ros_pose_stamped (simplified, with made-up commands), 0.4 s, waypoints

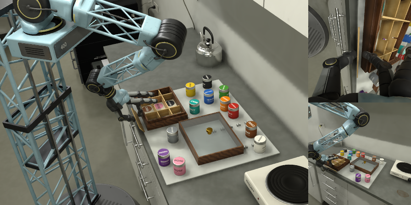R 250 236 46, 41 34 -85, 65 54 53, 13, tips 0 -19 176, 30 125 156, 0 17 178, -30 125 156. Base. Camera 1079 -1110 1204, -39 72 -57, 91 41 -10
pose: {position: {x: 0.2505, y: 0.2363, z: 0.0462}, orientation: {x: 0.410, y: 0.869, z: 0.249, w: 0.117}}
gripper: {position: 0.0130}
thumb: {thumb_x: 0.0000, thumb_y: -0.0193, thumb_z: 0.1758}
index: {index_x: 0.0303, index_y: 0.1251, index_z: 0.1563}
middle: {middle_x: 0.0000, middle_y: 0.0170, middle_z: 0.1782}
ring: {ring_x: -0.0303, ring_y: 0.1250, ring_z: 0.1564}
base: {forward: 0.0000, left: 0.0000, turn_left: 0.000}

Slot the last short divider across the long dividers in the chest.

pose: {position: {x: 0.2506, y: 0.2363, z: 0.0462}, orientation: {x: 0.410, y: 0.869, z: 0.250, w: 0.117}}
gripper: {position: 0.0004}
thumb: {thumb_x: 0.0000, thumb_y: -0.0128, thumb_z: 0.1759}
index: {index_x: 0.0303, index_y: 0.1250, index_z: 0.1563}
middle: {middle_x: 0.0000, middle_y: 0.0094, middle_z: 0.1783}
